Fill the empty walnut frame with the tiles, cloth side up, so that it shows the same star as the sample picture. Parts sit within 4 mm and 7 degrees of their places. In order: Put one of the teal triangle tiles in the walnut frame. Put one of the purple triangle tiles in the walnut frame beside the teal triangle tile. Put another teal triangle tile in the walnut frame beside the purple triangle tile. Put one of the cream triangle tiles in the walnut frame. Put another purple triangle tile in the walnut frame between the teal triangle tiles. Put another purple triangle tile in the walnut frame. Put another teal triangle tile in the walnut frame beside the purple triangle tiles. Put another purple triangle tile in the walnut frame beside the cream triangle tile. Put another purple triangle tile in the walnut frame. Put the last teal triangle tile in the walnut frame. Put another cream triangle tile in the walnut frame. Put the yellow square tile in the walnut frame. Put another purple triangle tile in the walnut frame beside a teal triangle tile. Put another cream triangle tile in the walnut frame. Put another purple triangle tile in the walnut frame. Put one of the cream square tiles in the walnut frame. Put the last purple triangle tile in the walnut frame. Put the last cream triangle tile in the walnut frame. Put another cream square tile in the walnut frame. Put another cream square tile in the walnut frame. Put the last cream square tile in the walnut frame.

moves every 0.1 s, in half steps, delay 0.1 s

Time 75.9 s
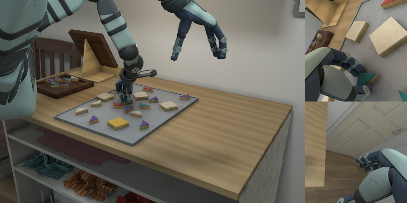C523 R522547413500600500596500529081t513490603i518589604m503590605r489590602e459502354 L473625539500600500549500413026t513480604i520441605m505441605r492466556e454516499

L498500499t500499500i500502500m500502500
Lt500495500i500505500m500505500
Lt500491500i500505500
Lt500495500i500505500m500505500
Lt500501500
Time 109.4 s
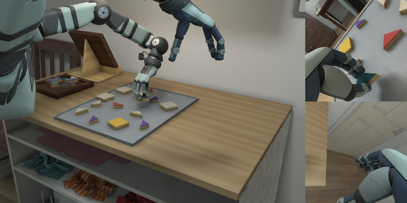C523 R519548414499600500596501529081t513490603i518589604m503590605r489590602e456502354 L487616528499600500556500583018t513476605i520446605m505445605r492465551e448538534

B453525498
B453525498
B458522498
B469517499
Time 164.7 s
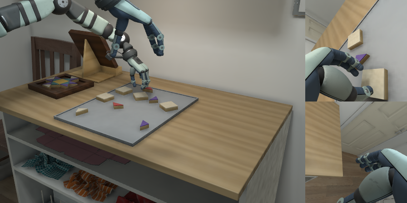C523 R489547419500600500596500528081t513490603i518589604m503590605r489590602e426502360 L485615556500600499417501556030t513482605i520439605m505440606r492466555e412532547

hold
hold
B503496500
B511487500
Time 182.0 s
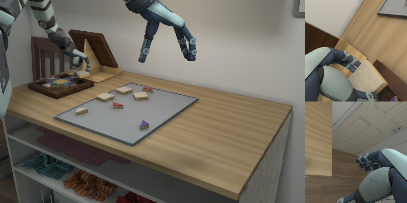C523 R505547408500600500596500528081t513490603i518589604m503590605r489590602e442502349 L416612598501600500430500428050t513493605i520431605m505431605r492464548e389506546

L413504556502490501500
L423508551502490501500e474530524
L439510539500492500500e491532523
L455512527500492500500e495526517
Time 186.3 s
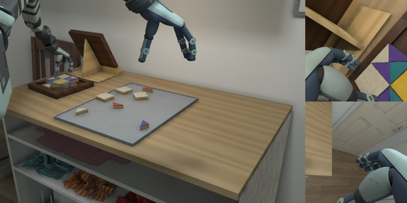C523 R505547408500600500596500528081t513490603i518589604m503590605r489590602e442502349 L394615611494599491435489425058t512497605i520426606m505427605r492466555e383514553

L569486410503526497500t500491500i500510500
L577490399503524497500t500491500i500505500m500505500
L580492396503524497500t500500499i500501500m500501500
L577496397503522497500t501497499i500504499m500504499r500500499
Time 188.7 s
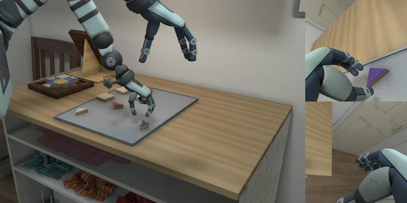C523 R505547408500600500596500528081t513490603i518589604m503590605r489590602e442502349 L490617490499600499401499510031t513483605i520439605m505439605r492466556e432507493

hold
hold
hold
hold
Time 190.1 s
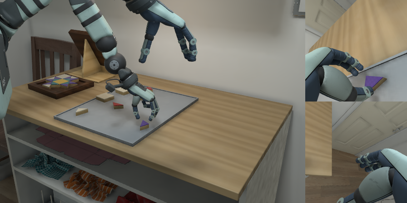C523 R505547408500600500596500528081t513490603i518589604m503590605r489590602e442502349 L492619488500600499401500515031t513483605i520439605m505439605r492466556e434510493

L498520501t500498500i500502500m500501500
L498516499t500496500r500500499
L498510499t500494499i500502499m500502499r500500498
Lt500498500i500502500m500502500r500500499
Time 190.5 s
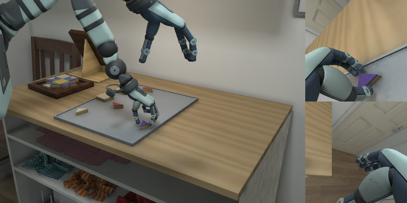C523 R505547408500600500596500528081t513490603i518589604m503590605r489590602e442502349 L492624488500600499401500515028t513481605i520441605m505440605r492466556e436513494

Lt500496500i500505500m500505500r500500501
Li500508501m500508501r500500501
Lt500496500i500504500m500505500
Lt500501500i500503500m501500500
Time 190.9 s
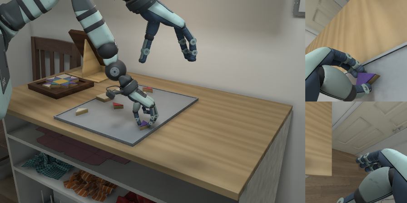C523 R505547408500600500596500528081t513490603i518589604m503590605r489590602e442502349 L492624488500600499401500515019t513477604i520445606m505444605r492466555e436513494

Lt500495499m500500499
Lt500493498i499502499m500502499r500500498
L498498501
L498492501t501495499r500500497
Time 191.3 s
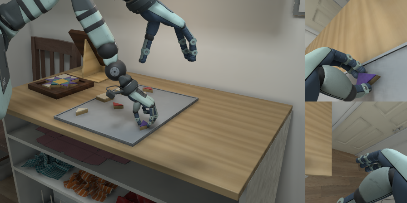C523 R505547408500600500596500528081t513490603i518589604m503590605r489590602e442502349 L492624487500600499401500515018t513477605i520447606m505445605r492466555e436513494

L498482501t501496499i500503499m500503499
L498470501r500500498
L498464501500498500500r500499498
L498470508500484500500e485480508
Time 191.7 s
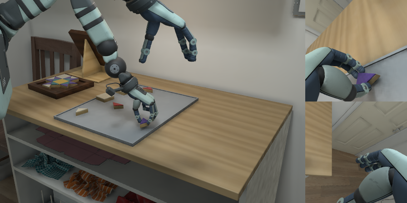C523 R505547408500600500596500528081t513490603i518589604m503590605r489590602e442502349 L492621488500600499401500515018t513476604i520446605m505445605r492466552e435511494

L496478520501468498500e487484509
L487482540499452498500
L473482559499442496500
L456484573501436496500
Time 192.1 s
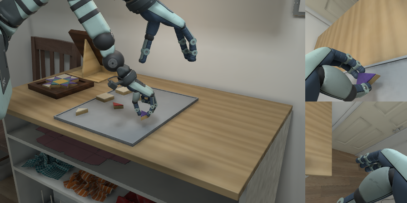C523 R505547408500600500596500528081t513490603i518589604m503590605r489590602e442502349 L491616492501600499400501494018t513476604i520447605m505445605r492465551e431506494

L443488584504434495500t500495499
L434490591504434493500t500494499m500503499
L426492598504434493500i499503499r500500499
L420492600506434493500
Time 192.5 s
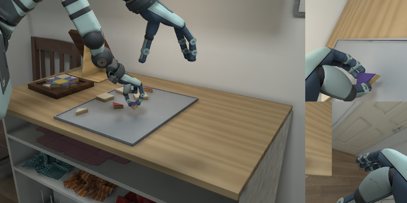C523 R505547408500600500596500528081t513490603i518589604m503590605r489590602e442502349 L480614509505600501414505449017t513476604i520447605m505445605r492465551e428503492

L414494598508436494500
L410496597508438494500
L409498595507442496500
L405498593509442496500
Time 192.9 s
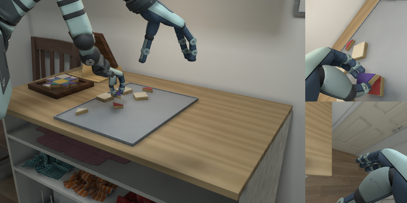C523 R505547408500600500596500528081t513490603i518589604m503590605r489590602e442502349 L463612530507599509446511416017t513476604i520447605m505445605r492465550e428503493

L401498590511444497500
L399500585511446499500
L398500581511448499500
L394500580513446499500
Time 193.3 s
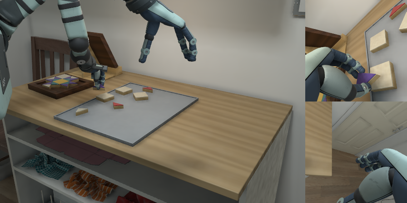C523 R505547408500600500596500528081t513490603i518589604m503590605r489590602e442502349 L443612549504598518484518403017t513476604i520447605m505445605r492465550e430505498

L394500574514446502500
L391502569513444504500
L388504566513442504500e513536543
L388506557515440506500
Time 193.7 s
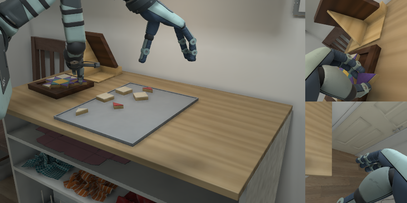C523 R505547408500600500596500528081t513490603i518589604m503590605r489590602e442502349 L421612566494596526523527407017t513476604i520447605m505445605r492465550e432511508

L392508550514440508500
L407510536514442508500
L427512523512450510500
L454510510508462509500
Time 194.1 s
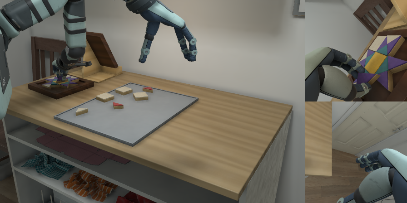C523 R505547408500600500596500528081t513490603i518589604m503590605r489590602e442502349 L398614577477593530558537428017t513476604i520447605m505445605r492465550e433519518

L474508503505472505500
L488504499503484503500
hold
hold
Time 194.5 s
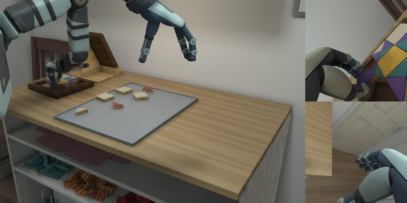C523 R505547408500600500596500528081t513490603i518589604m503590605r489590602e442502349 L391616578467590527570543443017t513476604i520447605m505445605r492465550e434524522

hold
hold
hold
L499500498
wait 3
L498504501498500499500
L497510503497498497500
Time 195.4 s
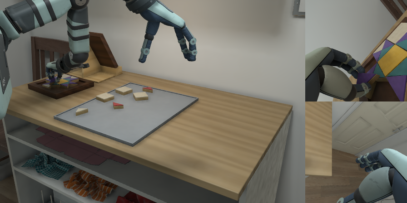C523 R505547408500600500596500528081t513490603i518589604m503590605r489590602e442502349 L391616578466590528571543444017t513476604i520447605m505445605r492465550e434524522

L498514501
L498514499
L499510502
L499506504
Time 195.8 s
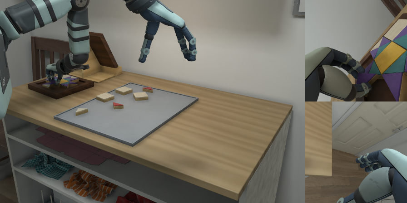C523 R505547408500600500596500528081t513490603i518589604m503590605r489590602e442502349 L391618578467591526572542444017t513476604i520447605m505445605r492465550e434526524

L497506503
L498508501
L498510499
L499508498t500495499i500502500
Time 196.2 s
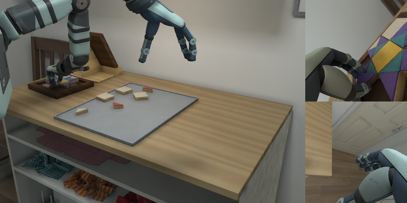C523 R505547408500600500596500528081t513490603i518589604m503590605r489590602e442502349 L391620579467591526572542444017t513476604i520447605m505445605r492465550e434528524

Lt500498500i500501500m500501500
L498500499t500501500i500499500m500499500
hold
Lt500501500i500499500m500499500
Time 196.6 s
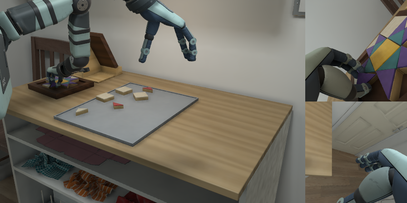C523 R505547408500600500596500528081t513490603i518589604m503590605r489590602e442502349 L391622579467591526572542444019t513477605i520446605m505445605r492465550e435529525

L498500499t500501500i500499500m500499500
Lt500503500i500497500m500496500
Lt500503500i500496500
Lr500500501
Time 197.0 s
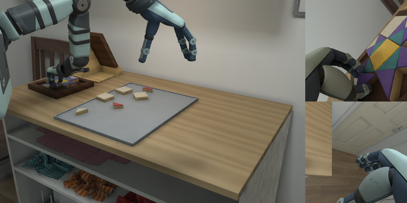C523 R505547408500600500596500528081t513490603i518589604m503590605r489590602e442502349 L391622579467591526572542444022t513478605i520444605m505443605r492465550e435529525

Lr500501503
Li500499500r500501504
L493498504r500501504
L488498507r500500503
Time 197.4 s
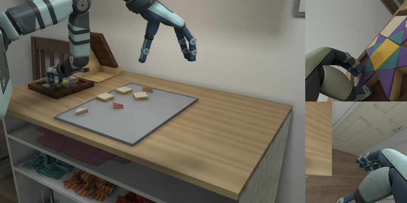C523 R505547408500600500596500528081t513490603i518589604m503590605r489590602e442502349 L391622579467591526572542444027t513481605i520441605m505440605r492466552e435529525

L488498507
L492498506
L495498503
hold
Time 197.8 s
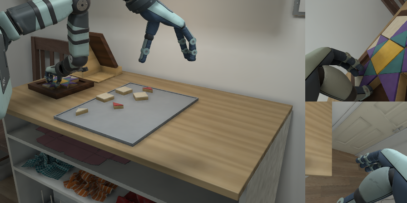C523 R505547408500600500596500528081t513490603i518589604m503590605r489590602e442502349 L389621580467591526572542444027t513481605i520441605m505440605r492466555e434529526

hold
hold
L501494498
L503486497
L501472496
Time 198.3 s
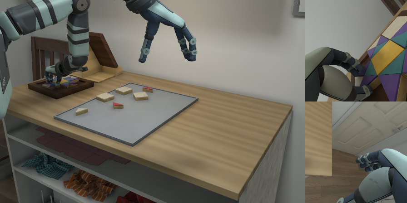C523 R505547408500600500596500528081t513490603i518589604m503590605r489590602e442502349 L389621580467591526572542444027t513481605i520441605m505440605r492466555e434528526

L502464494498500499500t500501500i500499500m500499500
L509466482494502492500
L523472465490504485500
L539480443487506482500
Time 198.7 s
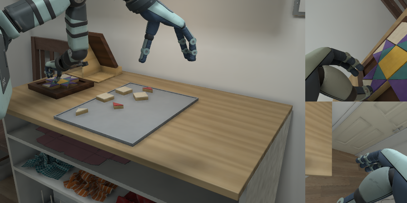C523 R505547408500600500596500528081t513490603i518589604m503590605r489590602e442502349 L391615578469592524572539443029t512481605i520440605m505440605r492466555e432521523

L552486426485508481500
L557492416484508483500
L558496415485506485500
L558502415487504486500
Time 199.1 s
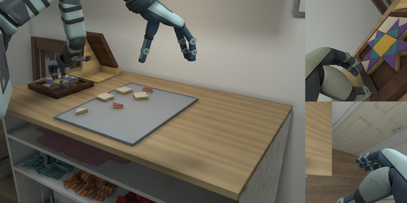C523 R505547408500600500596500528081t513490603i518589604m503590605r489590602e442502349 L400612566482597517573525437029t512481605i520440605m505439605r492466555e427508515

L555504416489506487500
L558504415489506488500
L556506412490506491500
L556510412490506491500
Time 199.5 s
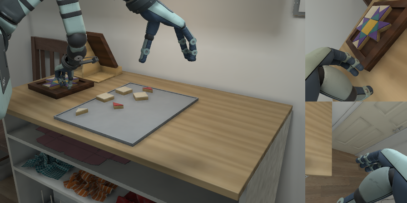C523 R505547408500600500596500528081t513490603i518589604m503590605r489590602e442502349 L414612545492599508572511431029t512481605i520440605m505439605r492466555e426502505

L554512413490506491500
L552514421492506491500
L546518428493506494500
L533520443495504496500
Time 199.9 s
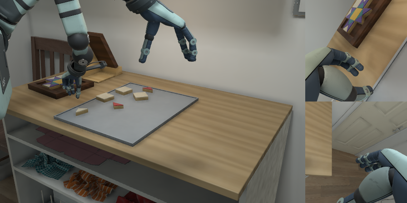C523 R505547408500600500596500528081t513490603i518589604m503590605r489590602e442502349 L426615526499600502569503428029t512481605i520440605m505439605r492466555e427502497

L522520460497504497500
L509514482
L502506494
hold
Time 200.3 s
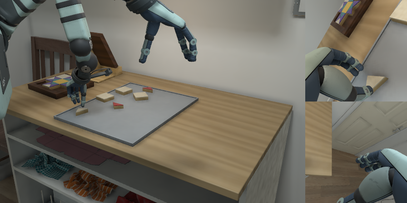C523 R505547408500600500596500528081t513490603i518589604m503590605r489590602e442502349 L432619517500600500567500426029t512481605i520440605m505439605r492466555e430504492

hold
hold
hold
L497498503
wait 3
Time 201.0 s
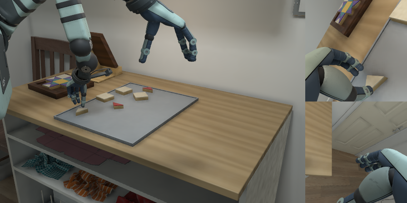C523 R505547408500600500596500528081t513490603i518589604m503590605r489590602e442502349 L432619517501600500567499426029t512481605i520440605m505439605r492466555e430504493

L498510501
L497522503
L498524501
L499522502t500499500i500501500m500502500
L499516502
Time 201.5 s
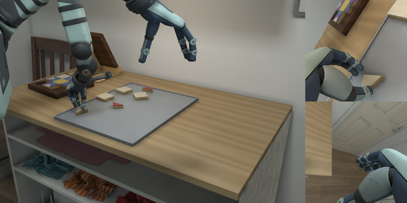C523 R505547408500600500596500528081t513490603i518589604m503590605r489590602e442502349 L431622517501600500567500426029t512481605i520440605m505439605r492466555e432507493

L498510501
hold
hold
Lt500498500i500502500m500502500
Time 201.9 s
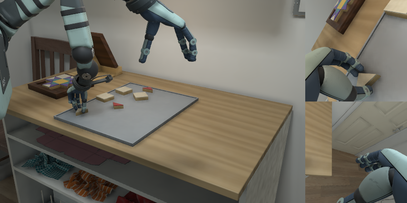C523 R505547408500600500596500528081t513490603i518589604m503590605r489590602e442502349 L432625517501600500567499426027t513481605i520441605m505441605r492466555e434510493

Lt500494500i500505500m500505500
Lm500505500
Lt500495500i500505500m500505500
Lt500500499i500505500m500501500
Lt500496499i499502499m500502499
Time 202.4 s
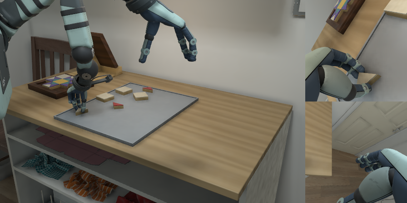C523 R505547408500600500596500528081t513490603i518589604m503590605r489590602e442502349 L432625517501600500567499426019t513477605i520445606m505445606r492466555e434510493

Lt501492498i499502499m500503499r500500498
L498492499t501493498i499500499m500502499
L498484499t500495499r500500497
L498472501
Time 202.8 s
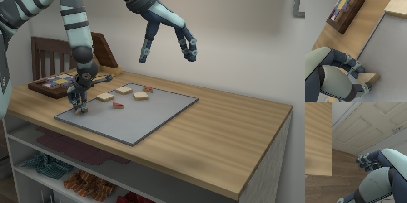C523 R505547408500600500596500528081t513490603i518589604m503590605r489590602e442502349 L432624517501600500567499426017t513476604i520446605m505446605r492466554e434509493

L496464505i500503500r500499498
L488462526500498500500
L479468550501496502500
L470476577503494503500
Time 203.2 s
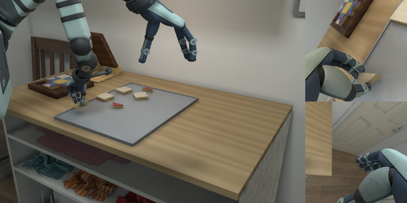C523 R505547408500600500596500528081t513490603i518589604m503590605r489590602e442502349 L431617519501600500567500426018t513476604i520446606m505446605r492465551e429503494

L465482594505492504500
L463486602505492505500
L463490602505494505500t500495499r500500499
L460494603507494506500
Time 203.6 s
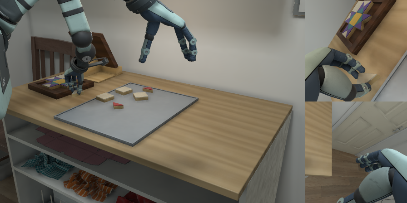C523 R505547408500600500596500528081t513490603i518589604m503590605r489590602e442502349 L425613538498600503571504430018t513476604i520446606m505446605r492465551e426501502

L460496603509494507500
L462500604510494509500i499502499m500503499
L463502602510492509500
L464506598510492509500t501494499
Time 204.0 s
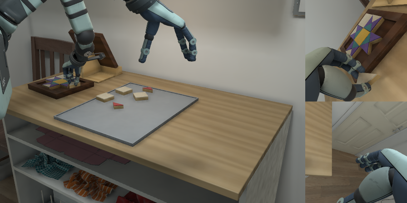C523 R505547408500600500596500528081t513490603i518589604m503590605r489590602e442502349 L417612560492599508574511433017t512476604i520446606m505446605r492465550e426505513

L467510588510494509500r500500499
L475514566509496511500
L483516545508496509500
L491512523505496505500
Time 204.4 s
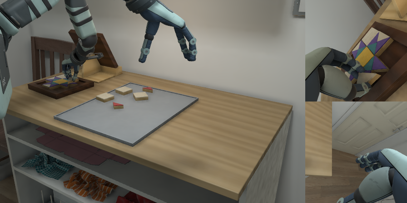C523 R505547408500600500596500528081t513490603i518589604m503590605r489590602e442502349 L410615579484598513576521438017t513475605i520445605m505446605r492465550e429514522

hold
hold
hold
hold
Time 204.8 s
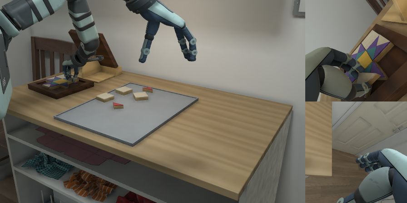C523 R505547408500600500596500528081t513490603i518589604m503590605r489590602e442502349 L409616582481597515576524440017t513475605i520445605m505446605r492465549e430518523

hold
L499500498
hold
L499498498
Lt499495499
hold
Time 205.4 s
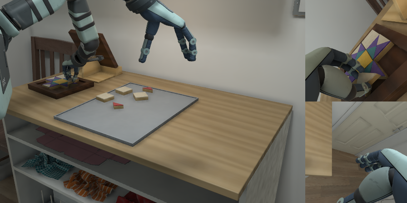C523 R505547408500600500596500528081t513490603i518589604m503590605r489590602e442502349 L409616581482597515576524440017t513475605i520445605m505446605r492465549e430518523

L498500499
L498506499501500498500
L498510499
L496514499
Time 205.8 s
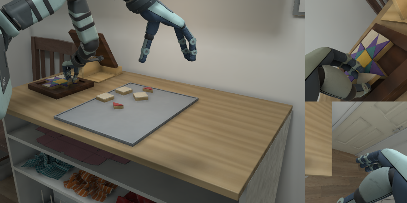C523 R505547408500600500596500528081t513490603i518589604m503590605r489590602e442502349 L409617581482597515576523440017t512476605i520446605m505446605r492465549e430518523

L496514499
L495510503
L493506504
L493504502
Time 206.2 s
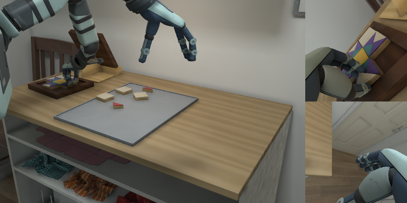C523 R505547408500600500596500528081t513490603i518589604m503590605r489590602e442502349 L409620582482597515576523440017t512476605i520446605m505446605r492465549e431520524

Lt501496499m500502499
L498502499t500499500i500501500m500501500
L500504500t500501500i500499500m500499500
hold
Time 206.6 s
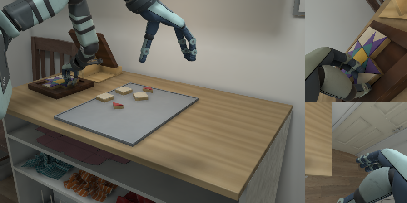C523 R505547408500600500596500528081t513490603i518589604m503590605r489590602e442502349 L408620582482597515576523440018t512476605i520446605m505446605r492465549e431520525

L498500499t500501500i500499500m500499500
L496498501t500501500i500498500m500499500
L493496504t500503500i500497500m500496500
Lt500504500i500496500m500496500
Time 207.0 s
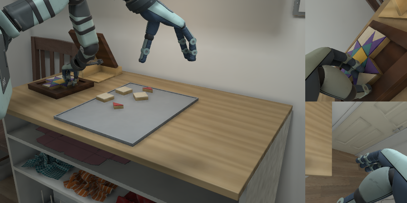C523 R505547408500600500596500528081t513490603i518589604m503590605r489590602e442502349 L408621582482597515576523440021t512478605i520444605m505444605r492465549e431521525

L496498501i500498500r500500502
Li500499500r500501504
Lr500501504
Lr500501504
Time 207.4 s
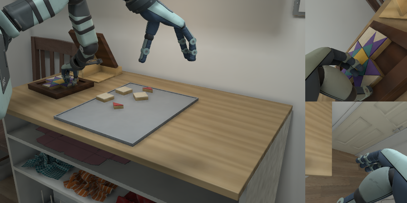C523 R505547408500600500596500528081t513490603i518589604m503590605r489590602e442502349 L408621582482597515576523440028t512481605i520441605m505440606r492466551e430521525

Lt501500500
L498498499
L501492498
L503486497
L501478496
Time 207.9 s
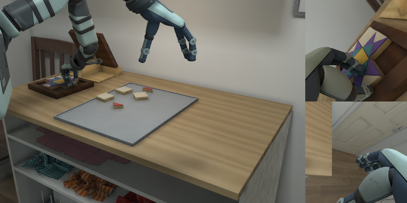C523 R505547408500600500596500528081t513490603i518589604m503590605r489590602e442502349 L408620582482597515576523440028t513481605i520441605m505440606r492467555e430520525

L502474499i500499500m500499500
L520472497497502495500t500504500i500495500m500496500
L543474494493504490500t500507500i500492500m500492500
L570480489489504488500t500510500i500490500m500490500
